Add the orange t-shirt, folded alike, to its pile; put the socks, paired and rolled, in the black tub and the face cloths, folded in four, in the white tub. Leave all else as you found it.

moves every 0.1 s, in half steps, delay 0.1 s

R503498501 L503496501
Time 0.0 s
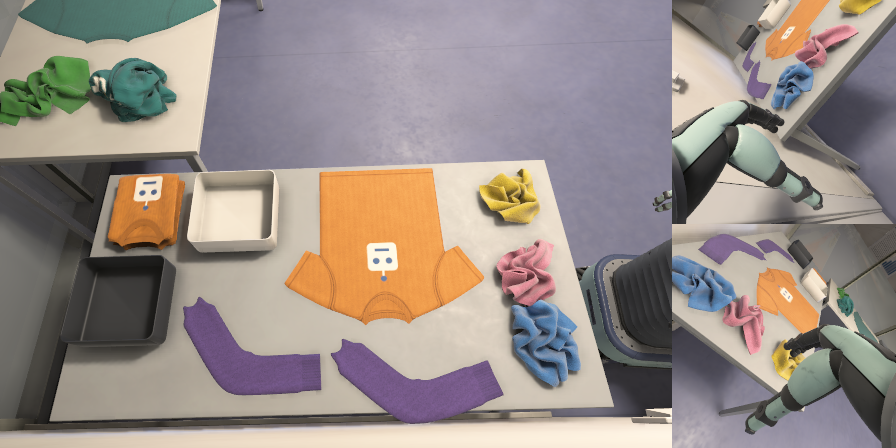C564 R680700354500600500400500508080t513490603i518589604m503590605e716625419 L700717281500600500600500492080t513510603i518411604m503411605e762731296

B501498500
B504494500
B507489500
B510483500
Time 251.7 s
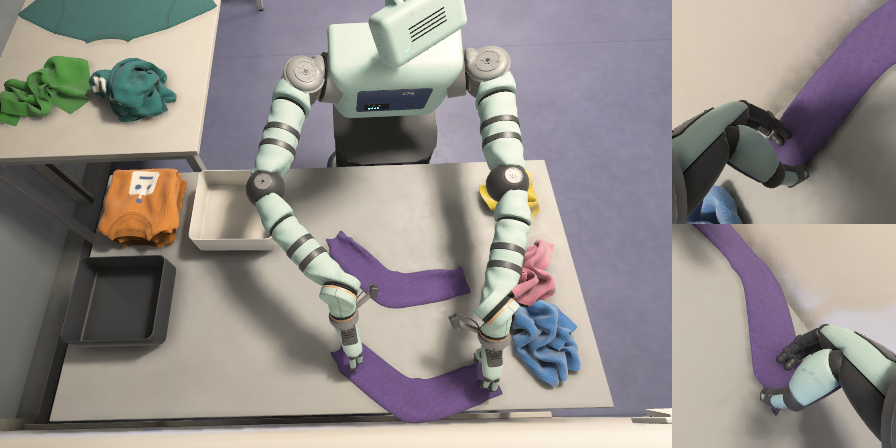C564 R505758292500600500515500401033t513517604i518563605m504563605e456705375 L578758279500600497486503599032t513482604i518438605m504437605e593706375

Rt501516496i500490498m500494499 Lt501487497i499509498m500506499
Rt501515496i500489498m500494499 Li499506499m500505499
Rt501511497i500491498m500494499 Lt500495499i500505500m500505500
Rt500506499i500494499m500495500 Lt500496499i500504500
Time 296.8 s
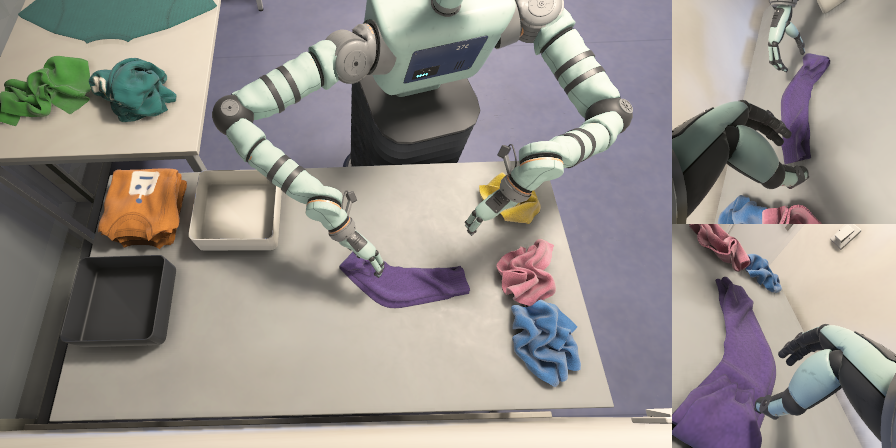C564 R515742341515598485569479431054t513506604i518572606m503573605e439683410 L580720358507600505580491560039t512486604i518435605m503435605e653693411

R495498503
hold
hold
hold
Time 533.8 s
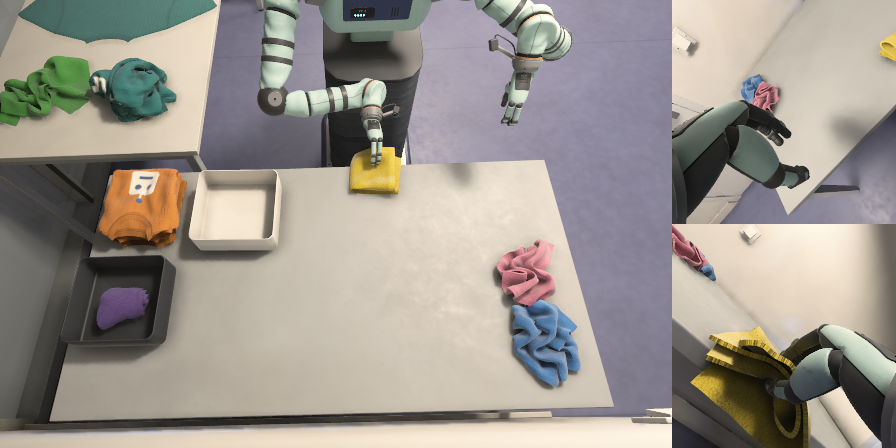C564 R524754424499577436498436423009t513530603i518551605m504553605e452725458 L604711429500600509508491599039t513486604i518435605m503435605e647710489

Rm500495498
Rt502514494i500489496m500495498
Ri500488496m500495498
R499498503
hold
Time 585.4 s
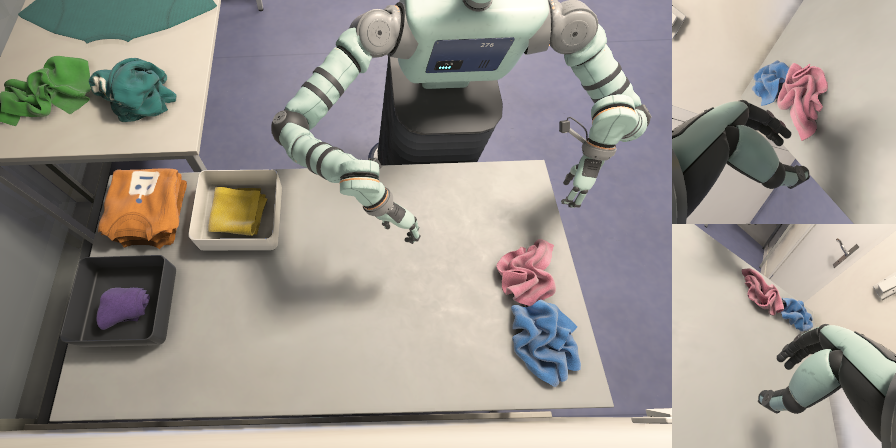C564 R532718351500600500589500454040t513513604i518565605m503566605e469701414 L637725379502599510520490598039t513486604i518435605m503435605e689723431

R486498503 L487496505 B501506500
R490496503 L490496503 B501505500
R493496504 L492496502 B501503500
R495498503 L495498503 B501502500
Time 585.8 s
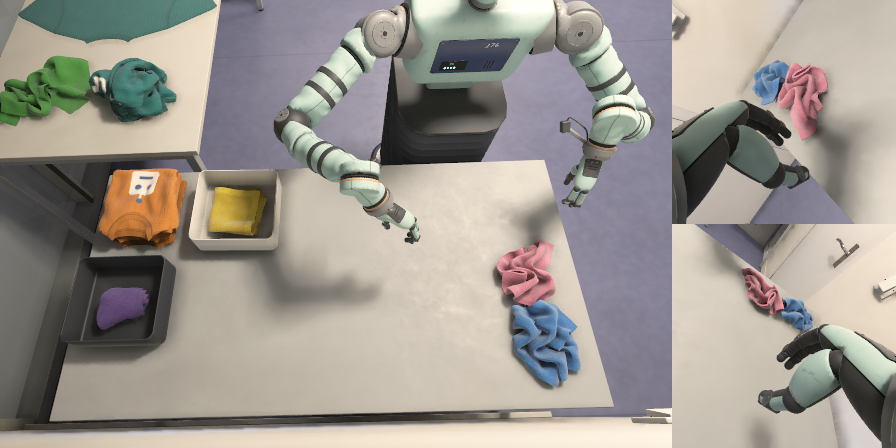C564 R531718351500600500589500454040t513513604i518565605m503566605e470701415 L637725379502599510519490598039t513486604i518435605m503435605e691723429

L495496503
hold
R499496503
hold
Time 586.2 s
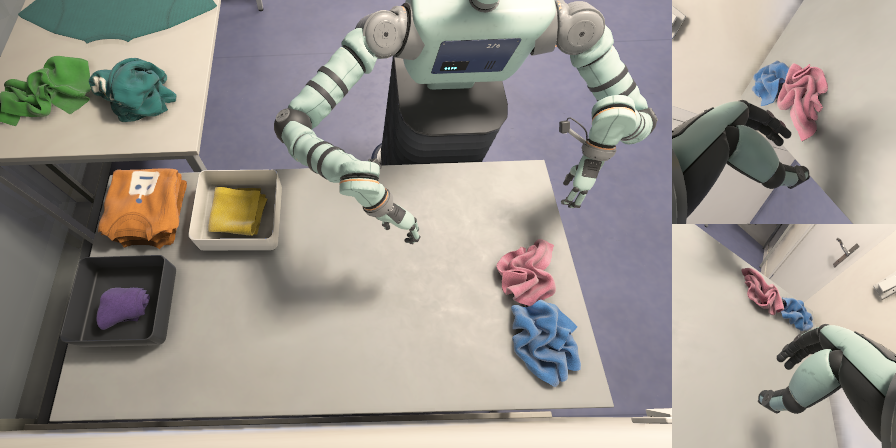C564 R531718351500600500589500454040t513513604i518565605m503566605e470700415 L637725379502599510520490598039t513486604i518435605m503435605e691722429

hold
R513500499499504498500m500499500 L491508496498500501500
R525504499499508498500t500501500m501500500 L482518489496498500500t500499500
R529504497499510498500t500505500i500497500m500498500 L480522486496498500500t500495500i500503500m501501500
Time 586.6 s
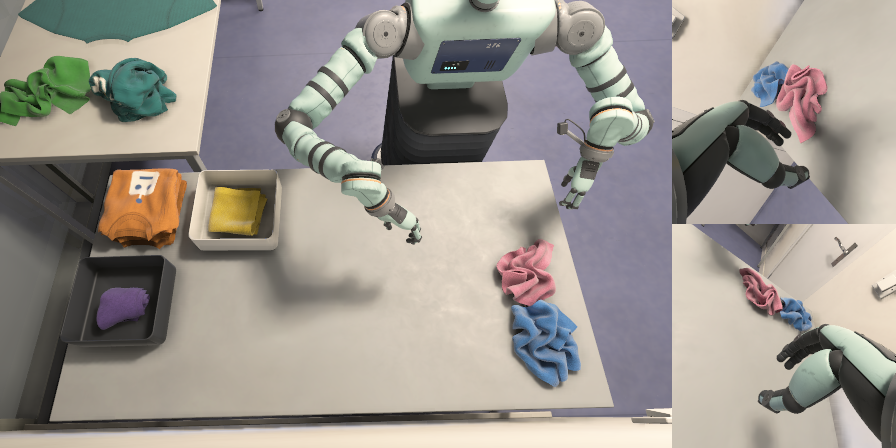C564 R533718351501600500588499452040t513513604i518565605m503566605e471701415 L635727378502600509519491598039t513486604i518435605m503435605e690724429

R530504497499510498500t500501500i500499500m501500500 L479522487496498500500t500498500i500502500m500502500
R531506498497510499500t500504500i500497500m500498500 L479522487494498501500t500495500i500503500m500502500
R530504499496510498500t499500500i500499500m500499500 L479522487t499500500i500501500e458538508
R530504499498510497500t500499500i500501500 L480522489496498500500t500501500m500501500e460534507
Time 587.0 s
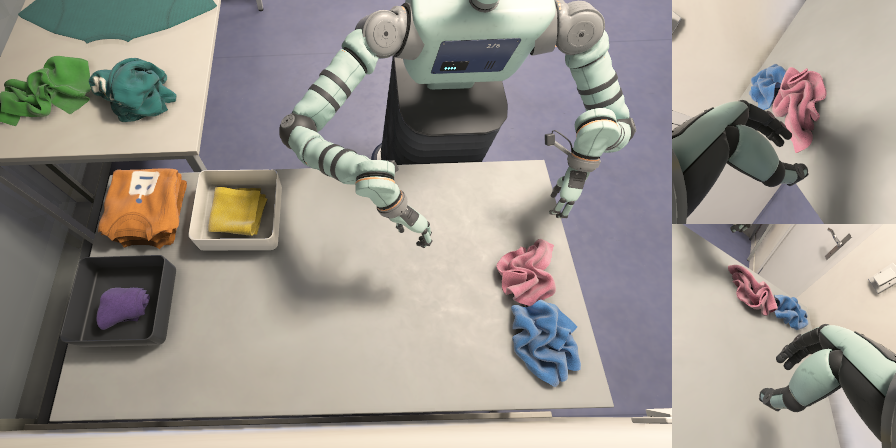C564 R540720350501600499584498445035t513516604i518563605m504564605e473702413 L631732374501600506518494598033t513483604i518437605m503436605e683731429

R529504497499510498500t500499500i500501500 L480522489494498501500t500501500i500501500m500502500
R529504497499510498500 L479522487494498501500
R530504497498510497500 L480522486496498500500t500499500
R530504497498510497500i500499500 L479522487496498500500t500495500i500503500
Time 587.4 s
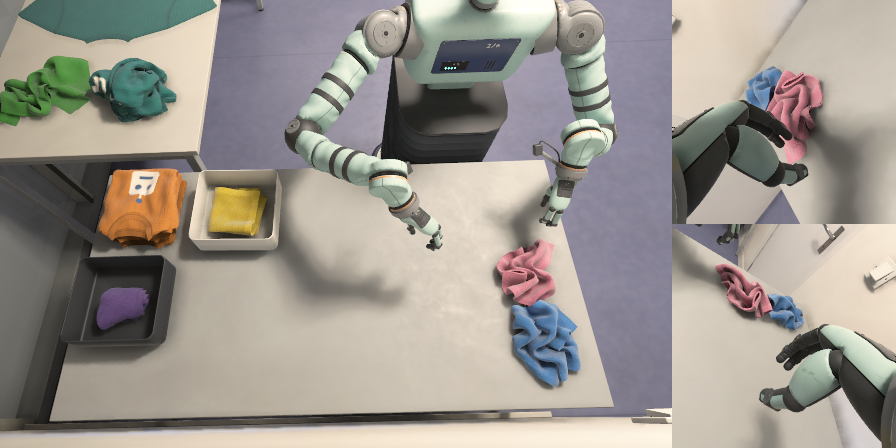C564 R547722349503600497579496438036t513515604i518564605m503564605e477705410 L625738370501600502516498599032t513484604i518438605m503438605e675738431

R527504498499510498500 L481520488494498501500t500499500i500501500
R517502502 L490510494
Li500499500
L499496503
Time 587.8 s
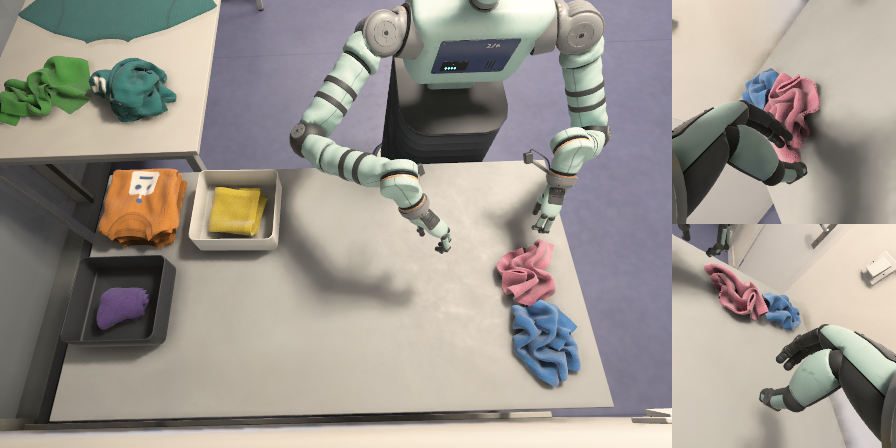C564 R551723348504600497576495435035t513515604i518563605m503564605e479706409 L623742368500600500515500599030t513482604i518440605m503439605e673739432

hold
L498498501498500501500t500502500i500498500m500498500
L495502491490508506500
L492504482480516509500t500503500i500497500m500498500
L493504479475518509500t500504500i500497500m500497500
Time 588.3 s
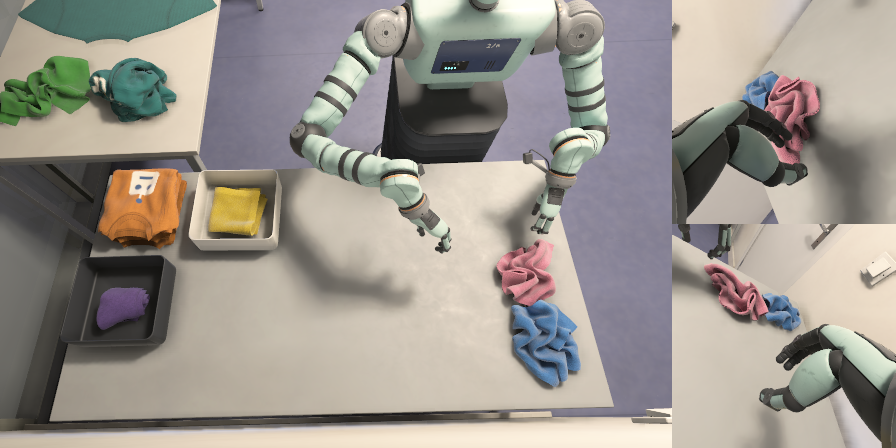C564 R551723348504600497576495435035t513515604i518563605m503564605e479706409 L622742367497600495519506598034t512484604i518438605m503437605e674740435

L492506477474518510500t500503500m500498500
L490506478474518510500t500504500i500496500m500496500
L490506478474518510500t500502500i500498500m500498500
L490506478474518510500t500505500i500495500m500495500
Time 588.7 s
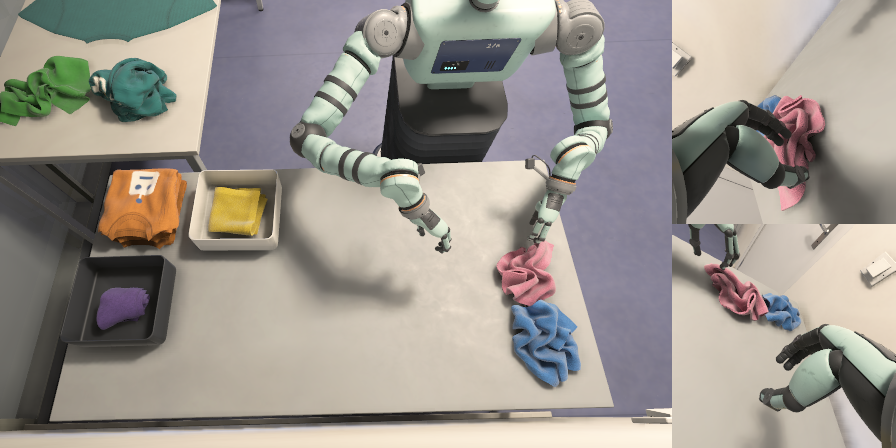C564 R551723348504600497576495435035t513515604i518563605m503564605e479706409 L620744361490597479530523592040t512487604i518435605m503434605e677741439

L489506476472518511500t500502500i500498500m500498500
L491506475472518511500t501505500i500495500m500495500
L492506477474518510500t501502500i500498500m500498500
L490506478474518510500t500506500i500494500m500495500
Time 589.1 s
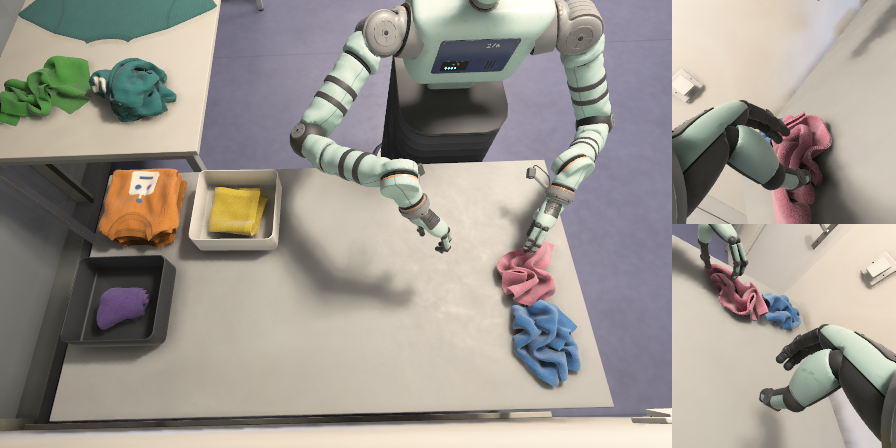C564 R551723348504600497576495435035t513515604i518563605m503564605e479706409 L617746354477589460541546579049t513491605i518430605m503430605e681741445

L490506478476518511500i500496500
L494510485483510507500
L497512495
L500514500
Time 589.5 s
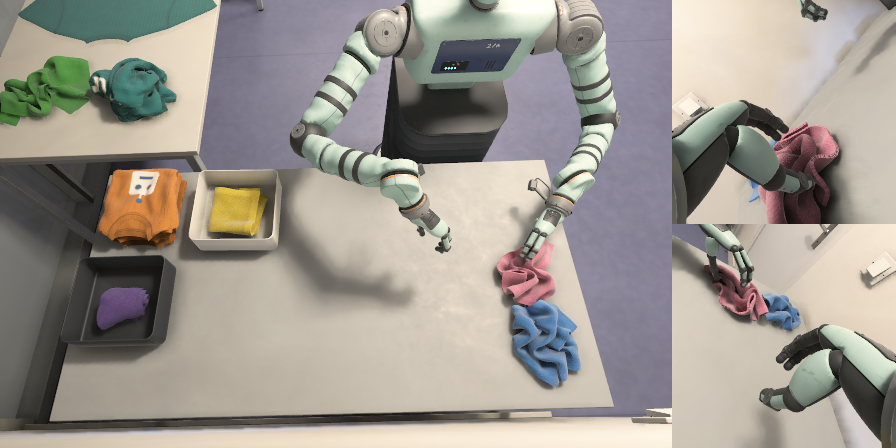C564 R551723348504600497576495435035t513515604i518563605m503564605e479706409 L615748350468581451545559567057t512496605i518426605m503426605e682740445

L500514500
L497516499
L497514499
L498506501
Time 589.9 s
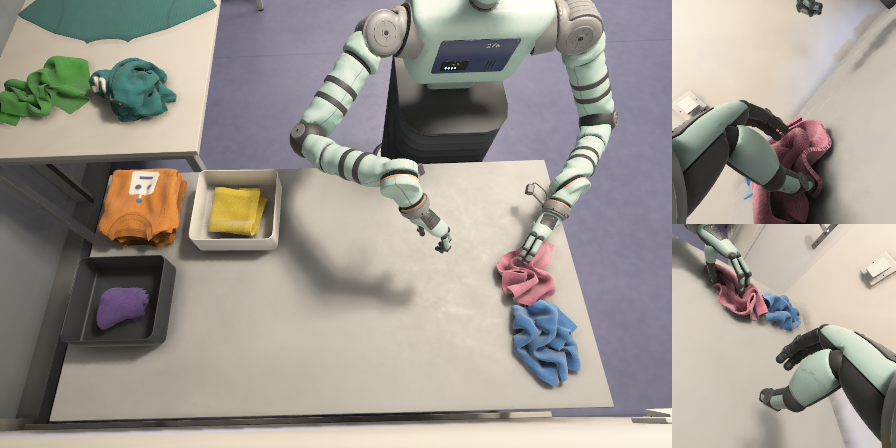C564 R551723348504600497576495435035t513515604i518563605m503564605e479706409 L615752349468581451545559567057t512496605i518426605m503426605e682741446

hold
L500502500t501502500
hold
L501500502
L503500510t501503500
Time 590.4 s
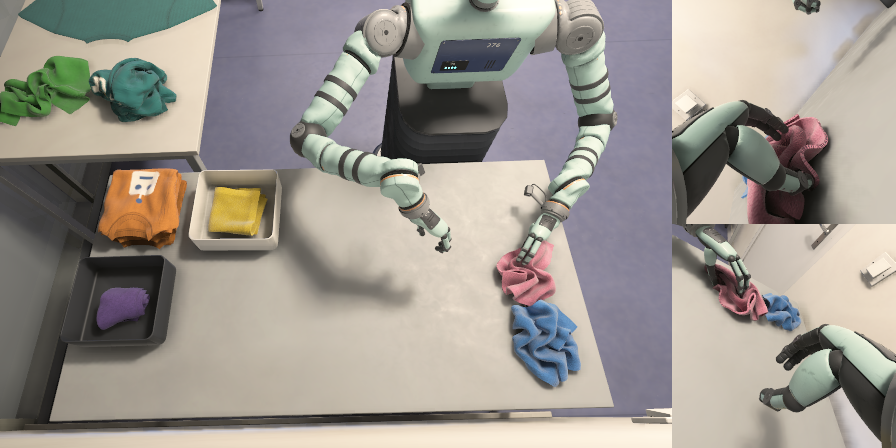C564 R551723348504600497576495435035t513515604i518563605m503564605e480706409 L615753349468581451545559567056t512494605i518426605m503426605e682741446

L505500518t501504500
L506500522
L507498524t501506500
L508498523
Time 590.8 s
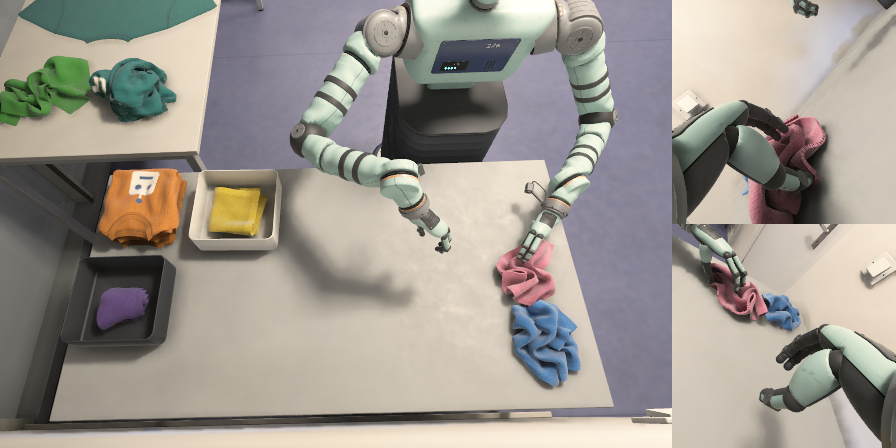C564 R551723348504600497576495435035t513515604i518563605m503564605e479706409 L616753353468581451545559567055t513493605i518426605m503426605e683741449

L509500520t500507499
L509500520
L508500523t500507499
L508500523t500507500
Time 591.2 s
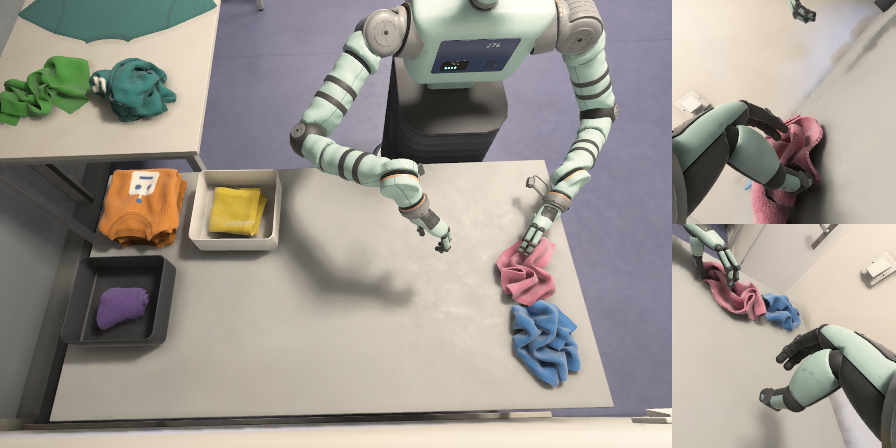C564 R551723348504600497576495435035t513515604i518563605m503564605e479706409 L618753356468581451545559567056t513494604i518426605m503426605e685741452

L508500523t500507500
L507500521
L507500521t500507499
Lt500508499
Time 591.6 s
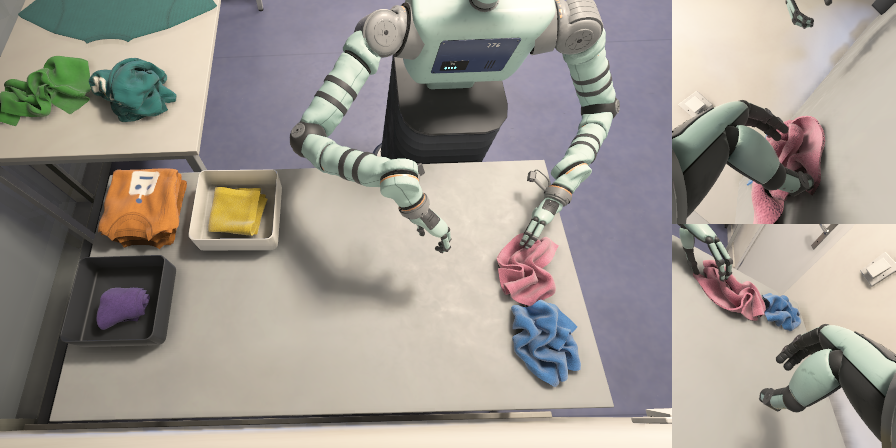C564 R551723348504600497576495435035t513515604i518563605m503564605e480706409 L619753361468581451545559567057t513495605i518426605m503426605e687740458

hold
hold
L500488504503500498500t500501500i500502500m500502500
L500474507507498496500t500498500
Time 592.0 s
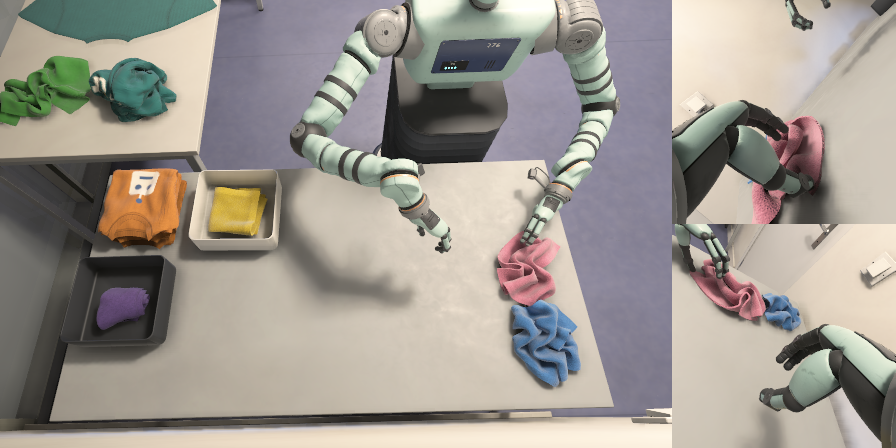C564 R551723348504600497576495435035t513515604i518563605m503564605e480706409 L620752362468581451545559568058t513496604i518426605m503426605e688740458

L500472507507496496500t500498500
L498476508509494495500t500495500i500504500m500504500
L498482508513488495500t500498500i500501500m500501500
L500490507519484494500t500494500i500503500m500502500
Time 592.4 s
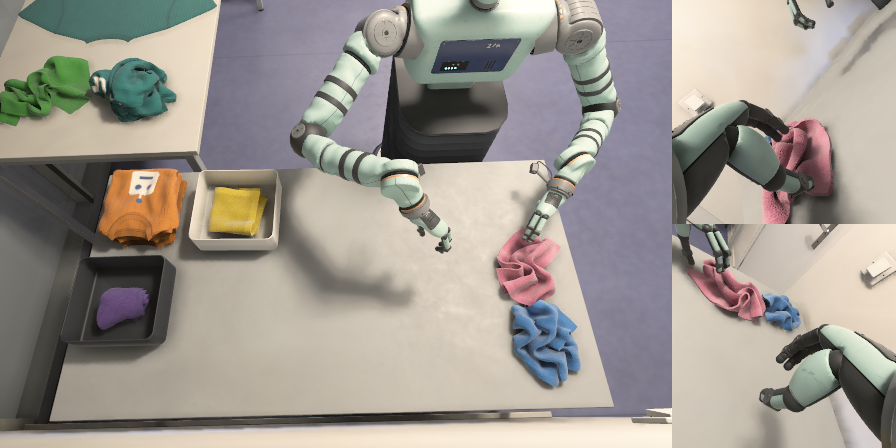C564 R551723348504600497576495435035t513515604i518563605m503564605e479706409 L620748364473585456544552573053t513494604i518429605m503429605e685741456

L501494509521482493500t500498500m500502500
L501494509521482493500t500498500m500501500
L501492511521482493500t500493500i500505500m500503500
L502492512520482491500t500499500i500501500m500501500
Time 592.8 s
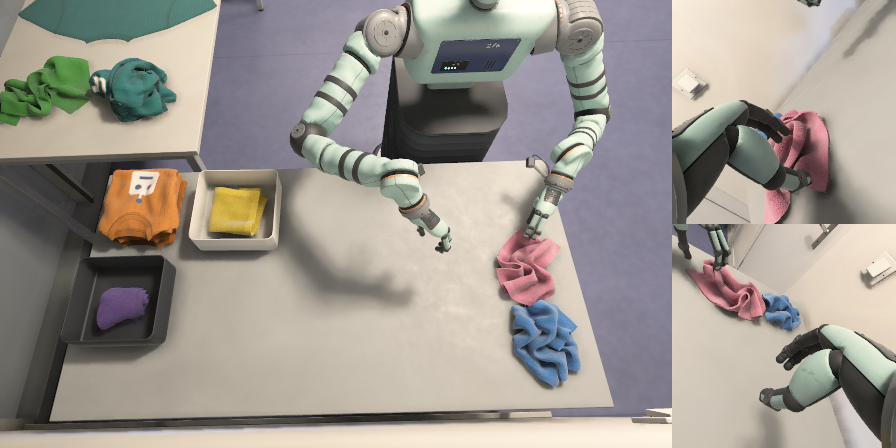C564 R551723348504600497576495435035t513515604i518563605m503564605e479706409 L620747366483593467535537586048t513491604i518431605m503430605e680744451

L504494511520480491500t500495500i500503500m500502500
L504496511521480493500t500499500i500502500m500502500
L505496513521482493500t500497500m500501500
L507496512521482493500t500492499i500506499m500503499
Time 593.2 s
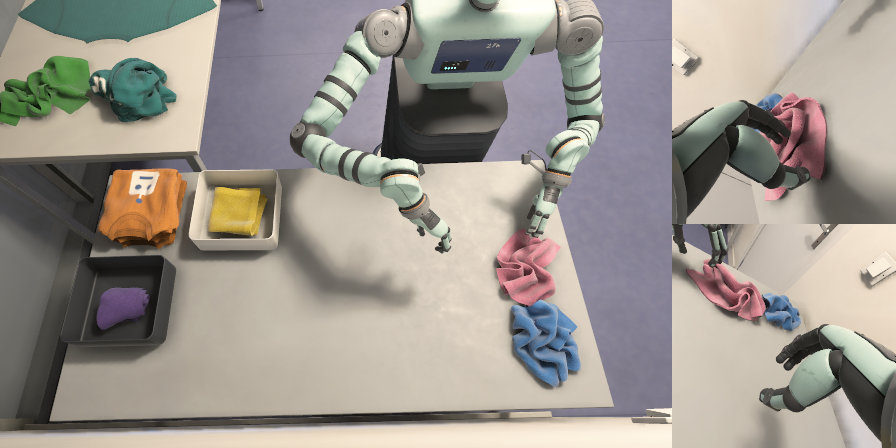C564 R551723348504600497576495435035t513515604i518563605m503564605e479706409 L621747368492598480524522595041t513487604i518434605m503433605e674745446

L508496514521482493500t500499500i500501500m500501500e460510474
L508496514518484492500t500495500i500504500m500503500e459508477
L505496509512490493500t500503500i500499500
Lt500502500i500499500
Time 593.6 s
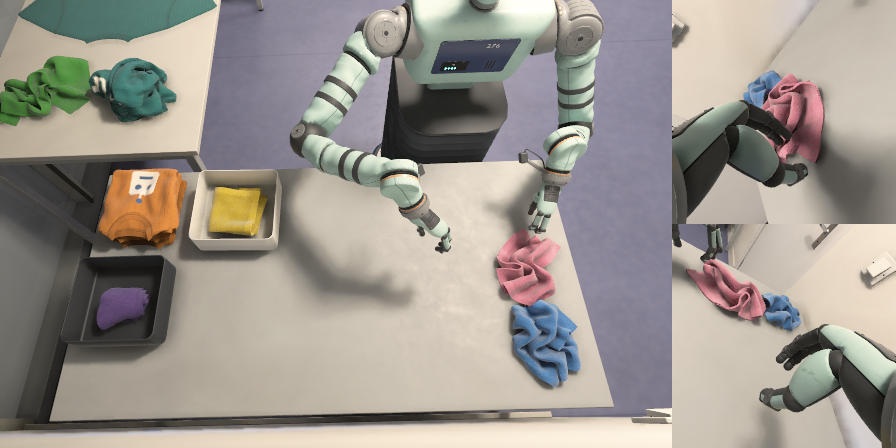C564 R551723348504600497576495435035t513515604i518563605m503564605e479706409 L623747371498600492514508599035t513483604i518437605m503434605e668747443

hold
hold
hold
hold
L501500502
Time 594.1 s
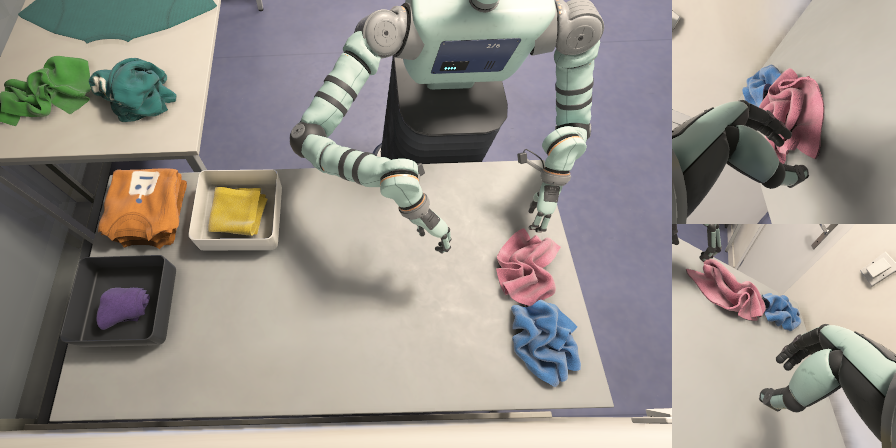C564 R551723348504600497576495435035t513515604i518563605m503564605e479706409 L623746371500600495512505599036t513485604i518436605m503436605e667747442

hold
hold
hold
L495510496501500502500
L490520487503498501500
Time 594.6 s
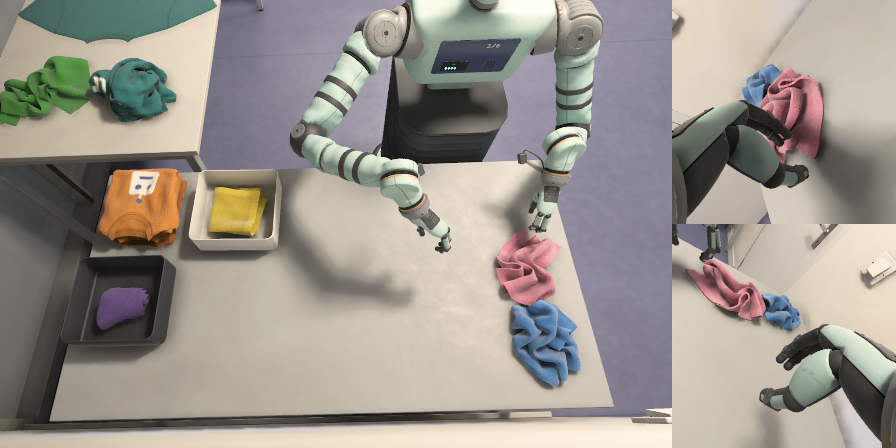C564 R551723348504600497576495435035t513515604i518563605m503564605e479706409 L623747371499600495512505599036t513485604i518436605m503436605e667747442

L489524485
L489524485502500499500
L495524491
L499522498
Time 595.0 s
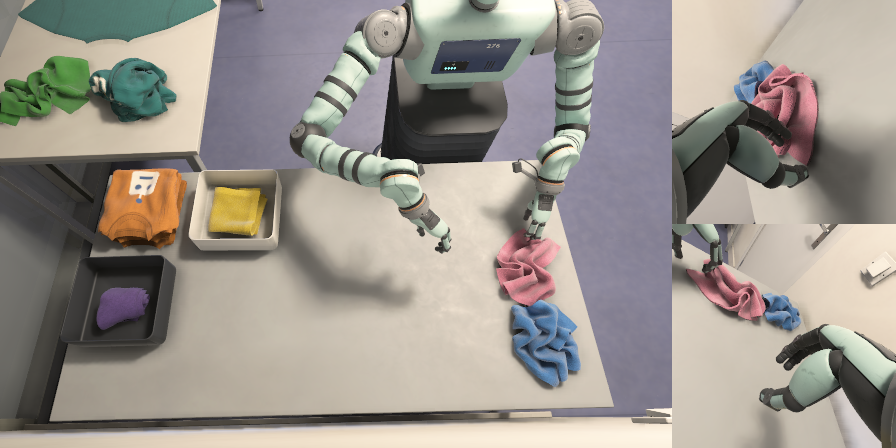C564 R551723348504600497576495435035t513515604i518563605m503564605e479706409 L621753368500600497512503599036t513485604i518436605m503436605e666747441

L501520502
L501520502
hold
hold
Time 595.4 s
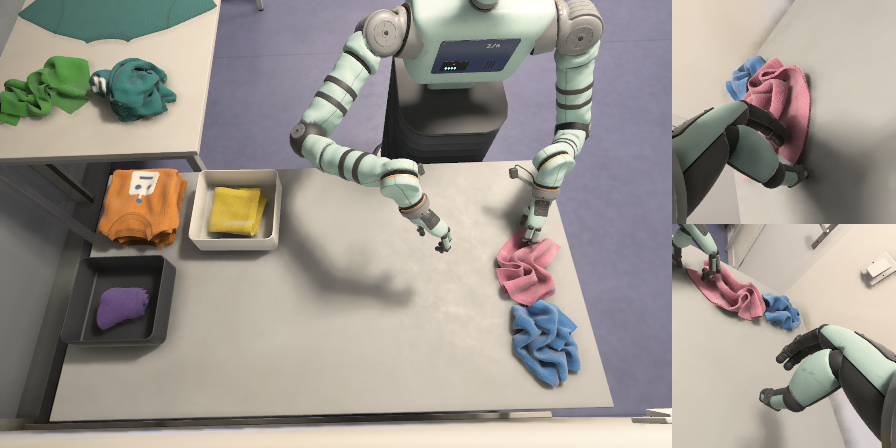C564 R551723348504600497576495435035t513515604i518563605m503564605e479706409 L621758367500600496512504599036t513485604i518436605m503436605e667747443

L500504500t500499500i500501500
Lt500493499i500504499m500502500
Lt500499500i500500501m500499500
Lt500494499i500504500m500501500
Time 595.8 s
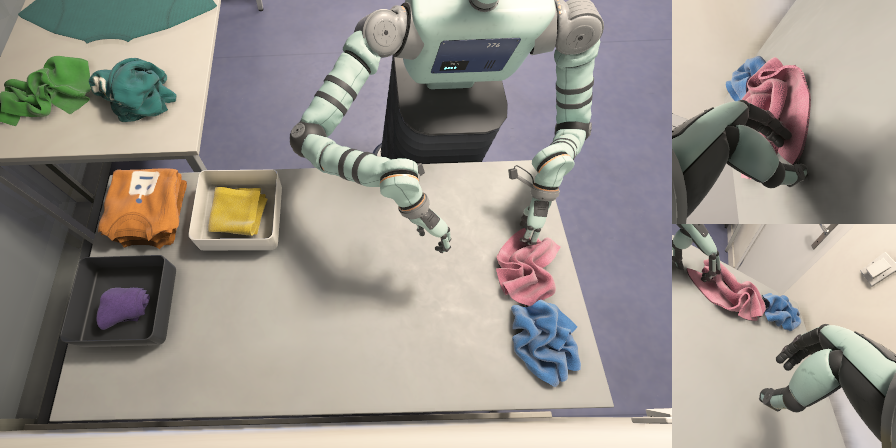C564 R551723348504600497576495435035t513515604i518563605m503564605e480706409 L621758367500600496511504599032t513482604i517437605m503437604e667747443

Lt501489498i500508499m501504500
Lt501485497i500510498m501505500
Lt500501501i500502500m500503501
Lt500503501i500500501m500499501
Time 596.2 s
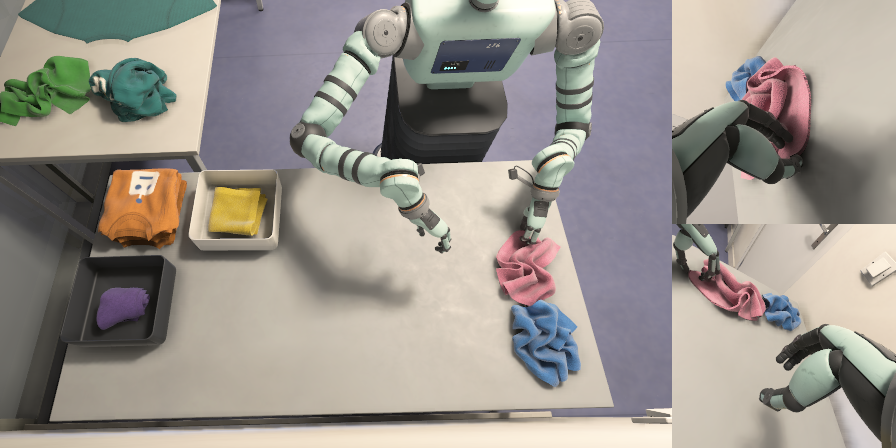C564 R551723348504600497576495435035t513515604i518563605m503564605e480706409 L621758367500600496511504599016t514472602i518444604m504441604e667747443

Lt500499500i500504500m500501500
Lt501491498i500506499m500502500
Lt501488497i500508498m500504499
Lt501490497i500508498m500504499
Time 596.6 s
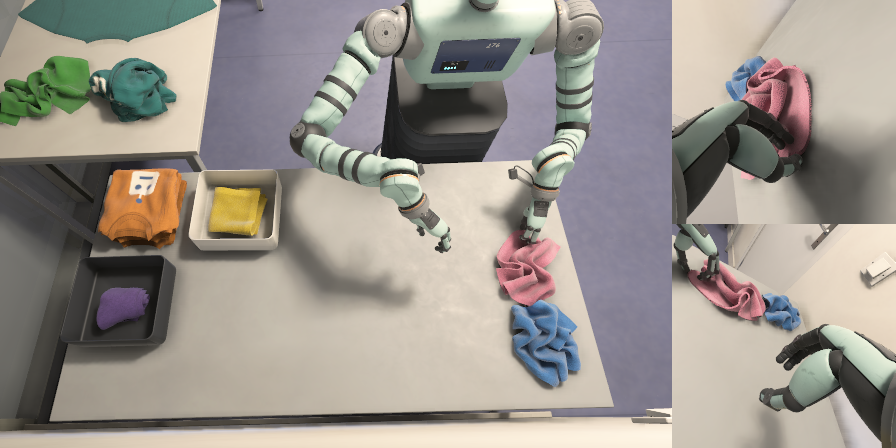C564 R551723348504600497576495435035t513515604i518563605m503564605e479706409 L621758367500600496512504599011t514469602i518447604m503443604e667747443

Lt500493498i500506499m500504500
Li500505499
Lt500496499m500503500
Lt500495499i499505499m500503500
hold
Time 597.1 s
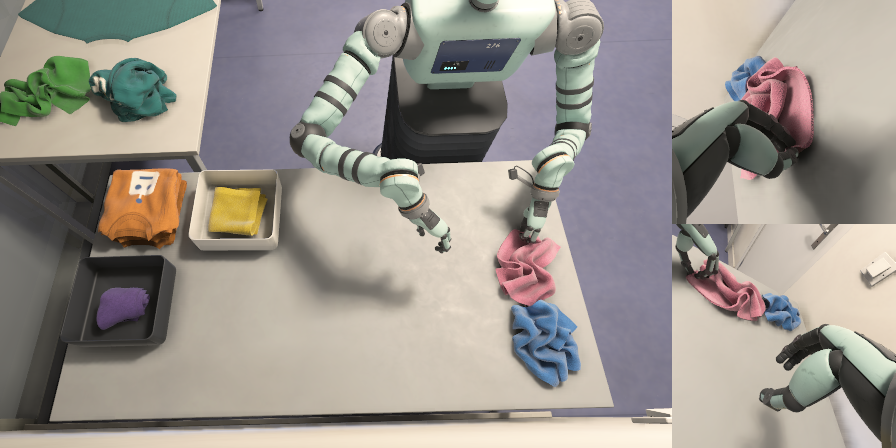C564 R551723348504600497576495435035t513515604i518563605m503564605e479706409 L621758367500600496512504599003t514464601i518451603m503447603e667747443

Lm500503500
Lt500494498i500506498m500503500
hold
Li500507498
Lt500493498m500502500
hold
Li500507498m500502500
Lt500492497i500508497m500503499
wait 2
R513502499497504499500 L502494503500500500500
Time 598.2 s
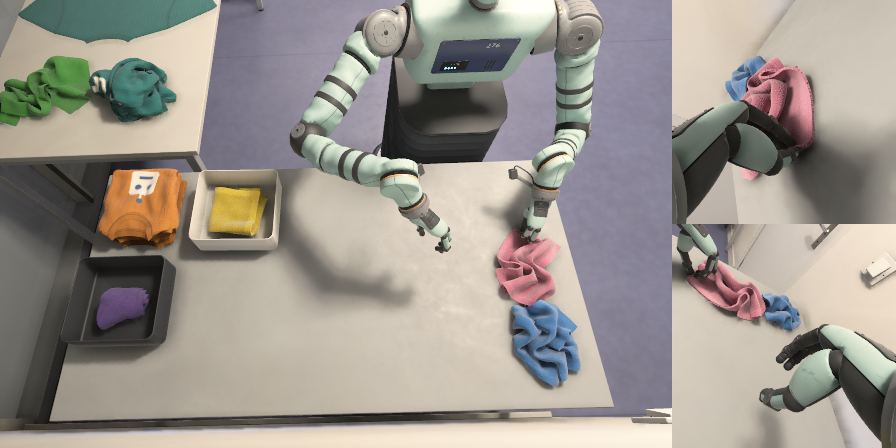C564 R551723348504600497576495435035t513515604i518563605m503564605e480706409 L621758367500600496512504599000t515464602i518451604m503450603e667747443

R525508499497506499500 L503486505
R531510501499508498500 L503482505498500501500
R531510501499508498500 L503480505
R530510499497508499500 L505484504496504500500
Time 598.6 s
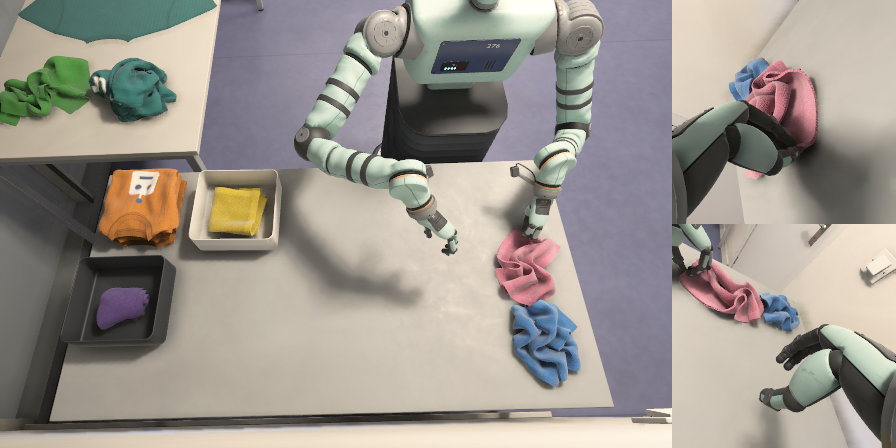C564 R557726348505600496572494431035t513515604i518563605m503564605e483708407 L621755368499600495512505599000t515464602i518451604m503451603e667747443

R530510499497508499500 L505486504496506500500
R531512501498506497500 L506488506497508502500
R530512499498506497500e526522497 L507488508497508502500
R528512500497508499500 L509488508496508500500
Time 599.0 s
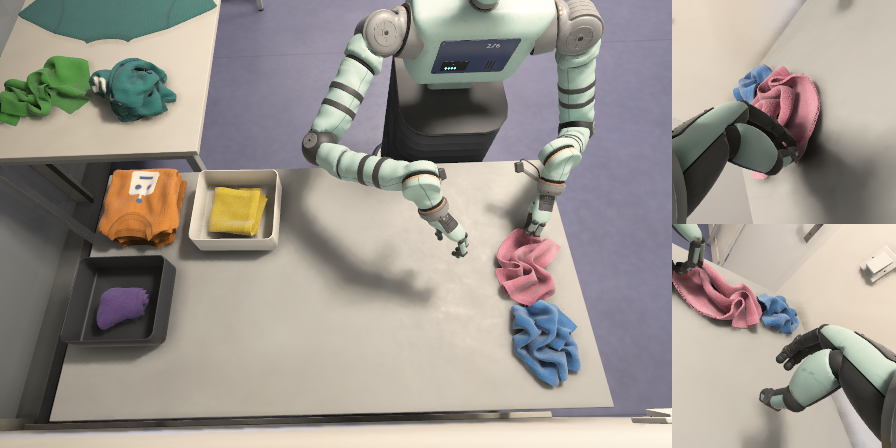C564 R563729347506600494568491427035t513515604i518563605m503564605e488711406 L623753369498600492517508598000t515463602i518451604m503452603e670746444

R528510500497508499500i500501500 L509490508496508500500
R531510501497506499500 L509490508497508502500
R530510499499506498500 L511490507497508502500
R530510499499508498500 L511490507496508500500i499509497
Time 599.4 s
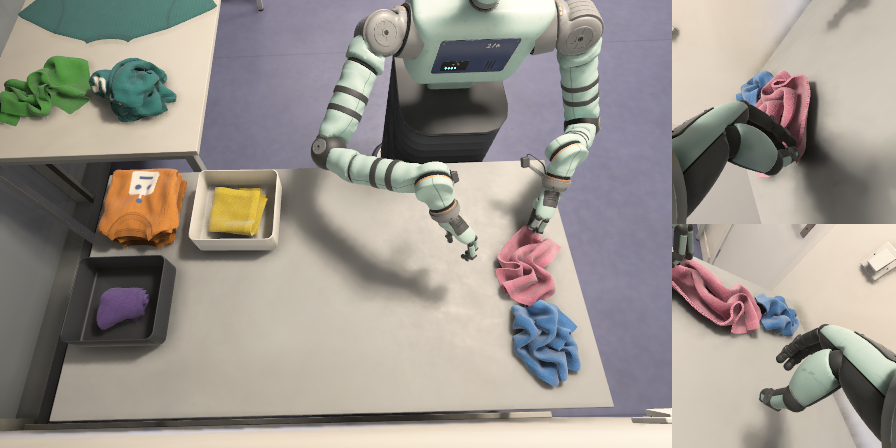C564 R570732346506600492564490424036t513515604i518564605m503564605e493714405 L625751370497599489523511597000t515463602i518451604m503452603e675745446

R528510500496508498500 L512492509496508500500
R528510500496508498500 L513494511496508500500
R528512500499508498500t500499500 L513492511497508502500m500501500
R530512499499506498500 L515492510497508502500
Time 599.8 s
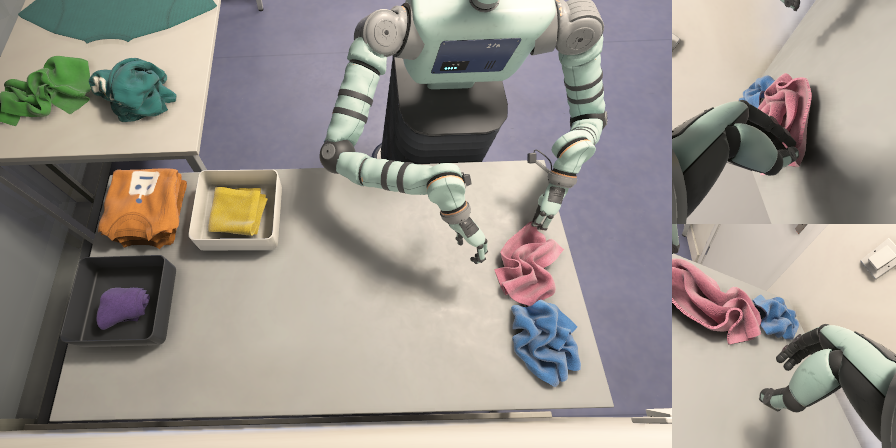C564 R576735346507599491559488420036t513515604i518564605m503564605e498717404 L628750372495599486529514595000t514464602i517451604m503452603e679744449

R531510501497506499500 L517494509496508500500
R528510500497508499500 L516496512496508500500t500491496
R526510501497508499500 L516496512497508502500
R517504502499504498500
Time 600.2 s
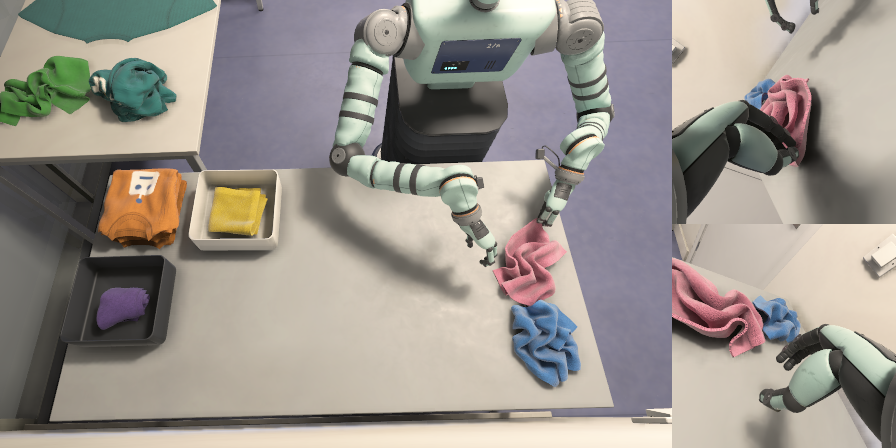C564 R583738345507599489555487417037t513515604i518564605m503564605e504719403 L631749373494598484534517592000t514464602i517451604m503453603e684742454

Lt500491497
hold
hold
L499496503499500498500t500491496m500501500
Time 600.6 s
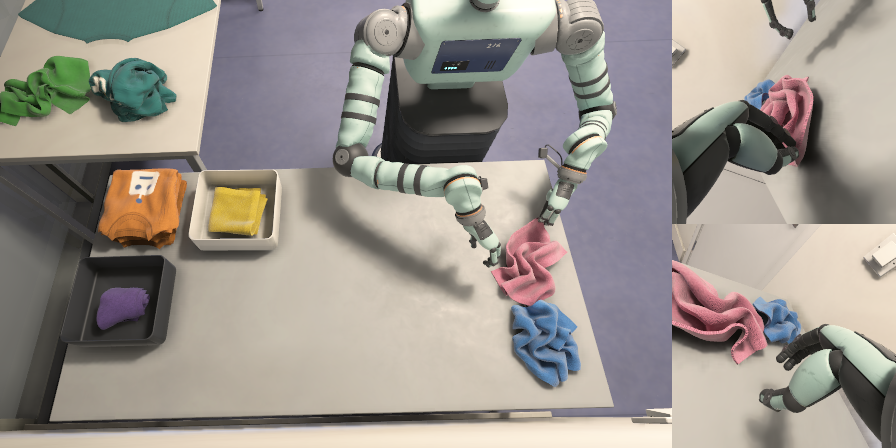C564 R583738345508599489554486417037t513515604i518564605m503564605e505719403 L632749374493598484535517592000t514463602i517451605m503453603e684741454

Li500510496
R509504499500502500500
R526518492504508502500
R535526489505512504500
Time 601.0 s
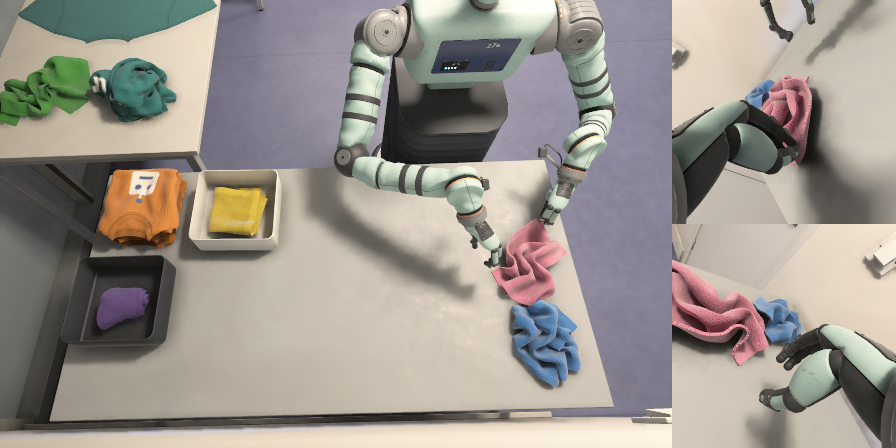C564 R585739345507599489553487416037t513515604i518564605m503564605e506719403 L632749374494598483535518592000t515463602i518451605m503454603e685741454

R538526490504514502500 L500498500
R533526490505514501500
R529524490506514503500
R524522493505514504500
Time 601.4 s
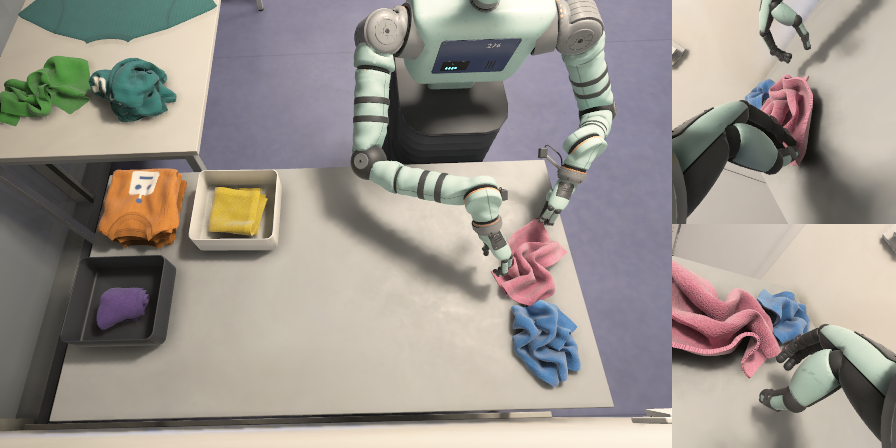C564 R594747341503600494543493410037t513515604i518564605m503564605e519720401 L632749374494598484535518592000t515463602i518451605m503454603e684741454

R519522496504514502500
R512522498503510501500
R508522498503504501500
R503520498
